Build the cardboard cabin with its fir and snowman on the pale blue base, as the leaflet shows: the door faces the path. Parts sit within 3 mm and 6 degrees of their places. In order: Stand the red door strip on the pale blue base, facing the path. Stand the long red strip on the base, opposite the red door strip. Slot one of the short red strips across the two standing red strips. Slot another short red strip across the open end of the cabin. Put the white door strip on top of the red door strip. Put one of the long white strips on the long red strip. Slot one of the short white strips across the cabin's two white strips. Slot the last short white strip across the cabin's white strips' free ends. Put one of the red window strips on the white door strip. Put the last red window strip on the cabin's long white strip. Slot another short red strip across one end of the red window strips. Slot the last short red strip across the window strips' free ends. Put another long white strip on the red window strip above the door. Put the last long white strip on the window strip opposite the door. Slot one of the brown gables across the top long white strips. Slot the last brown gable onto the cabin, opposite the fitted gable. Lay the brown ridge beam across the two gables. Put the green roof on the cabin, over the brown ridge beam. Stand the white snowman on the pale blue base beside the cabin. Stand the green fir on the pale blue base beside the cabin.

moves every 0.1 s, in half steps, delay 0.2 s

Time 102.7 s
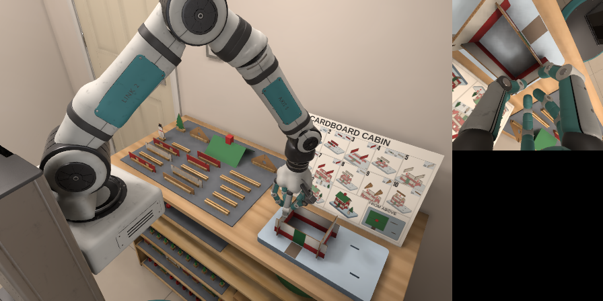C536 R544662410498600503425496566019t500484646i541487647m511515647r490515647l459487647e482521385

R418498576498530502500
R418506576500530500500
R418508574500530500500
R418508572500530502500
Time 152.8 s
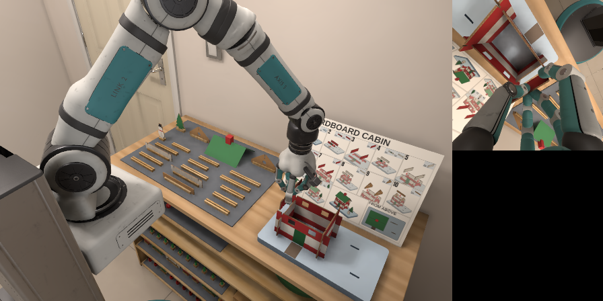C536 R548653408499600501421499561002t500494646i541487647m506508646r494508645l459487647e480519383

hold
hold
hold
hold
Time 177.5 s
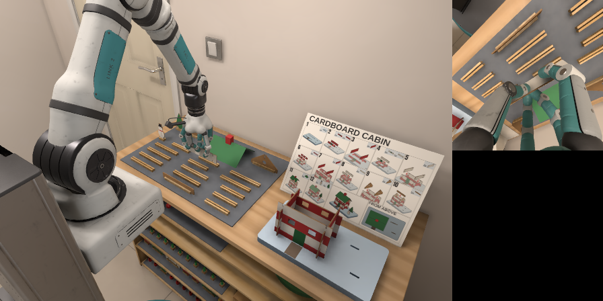C536 R478658468500600500561500579002t500494645i541487647m507508646r494509646l459487647e450516410

R586474437
R586474437
R588476437
R588476437
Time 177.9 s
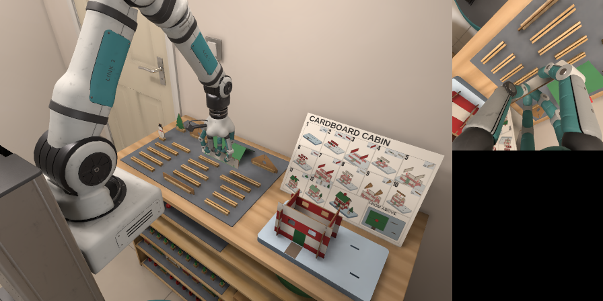C536 R497653455500600500561500579002t500494645i541487647m507508646r494509646l459487647e456513402

R586476437
R586474437
R588474437
R586474437
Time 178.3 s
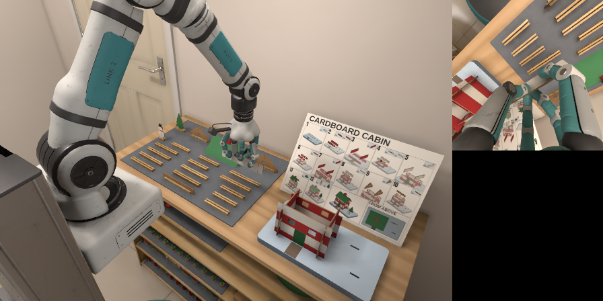C536 R517647442500600500561500579002t500494645i541487647m507508646r494509646l459487647e462513394

R586476439
R586476439
R586476439
R586474437
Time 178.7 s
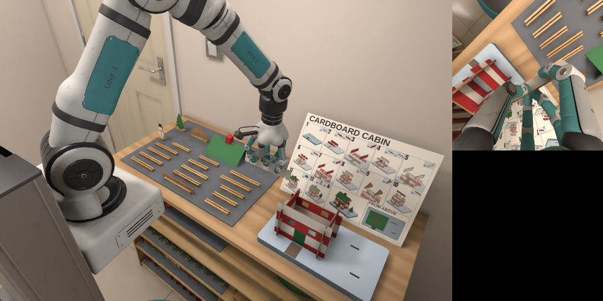C536 R536642428499600500561500579002t500494645i541487647m507508646r494509646l459487647e469514388

R586478437
R586484439
R581508440
R571534446
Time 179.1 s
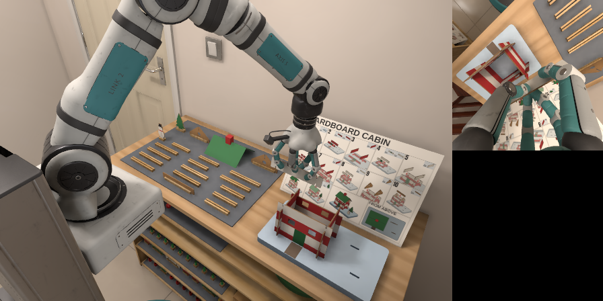C536 R555638415500600500561500579002t500494645i541487647m507508646r494509646l459487647e477518383

R548550465
R523552483
R504540494
R498524498
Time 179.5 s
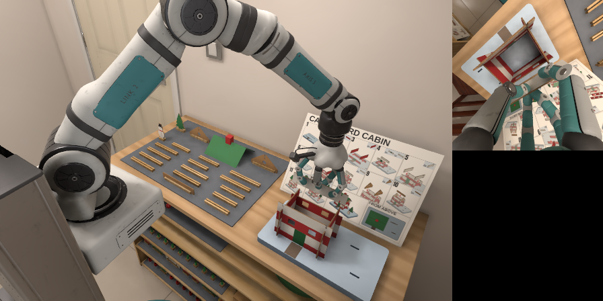C536 R567648407499600500561500579002t500494645i541487647m507508646r494509646l459487647e488526382

R498510500
hold
R498498500
hold
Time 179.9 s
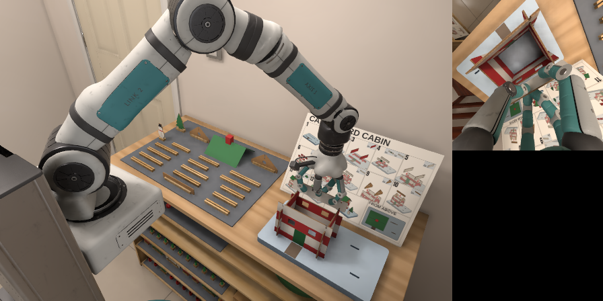C536 R567651406500600500561500579002t500494645i541487647m507508646r494509646l459487647e489527382

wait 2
R496498500
hold
R496498500
R496498500500502500500
hold
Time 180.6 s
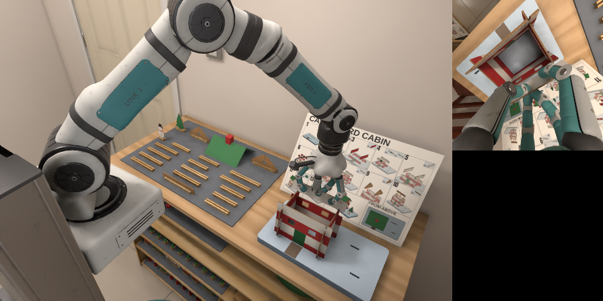C536 R567651407500600500561500579002t500494645i541487647m507508646r494509646l459487647e489527383

hold
R496500498506500494500
R496504498511502489500
R496508498
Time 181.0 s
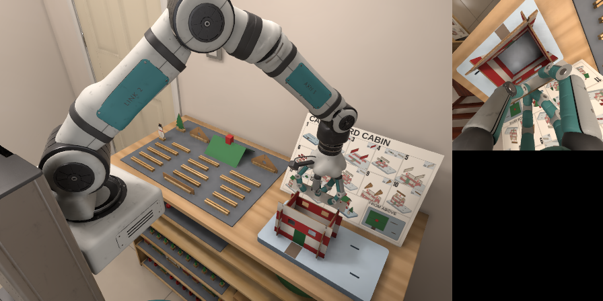C536 R567652407502600502561498579002t500494645i541487647m507508646r494509646l459487647e488527382

R498514498
R498516500
R498512500
R498506498
